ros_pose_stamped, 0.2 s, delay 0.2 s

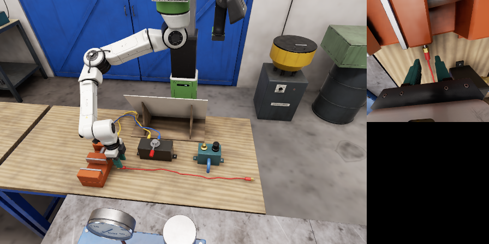R 723 -220 54, -1 9 -100, -100 1 1, 36. Base. Camera 1309 155 900, -73 -9 -68, -11 99 -1
pose: {position: {x: 0.7233, y: -0.2197, z: 0.0544}, orientation: {x: -0.704, y: 0.708, z: 0.034, w: 0.029}}
gripper: {position: 0.0357}
base: {forward: 0.0000, left: 0.0000, turn_left: 0.000}

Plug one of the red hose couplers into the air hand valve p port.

pose: {position: {x: 0.7240, y: -0.2202, z: 0.0497}, orientation: {x: -0.705, y: 0.708, z: 0.032, w: 0.029}}
base: {forward: 0.0001, left: 0.0000, turn_left: 0.000}
